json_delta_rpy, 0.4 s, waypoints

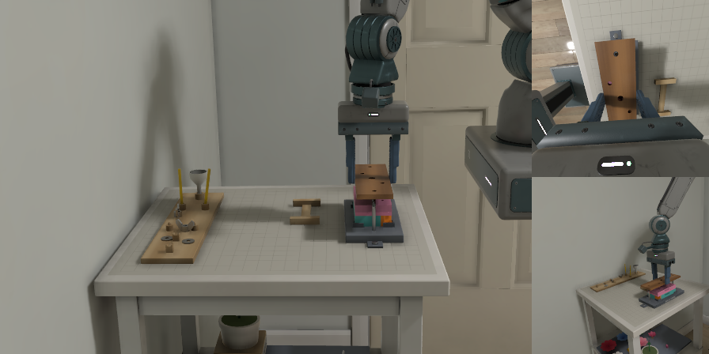R 376 213 904, 1 0 -100, 100 0 1, 56. Base. Camera 439 1438 1242, 9 -96 -26, -100 -8 -4

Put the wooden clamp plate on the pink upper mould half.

{"arm": {"position": {"x": -0.7, "y": 0.0, "z": -10.4}, "grip": 0.45}}
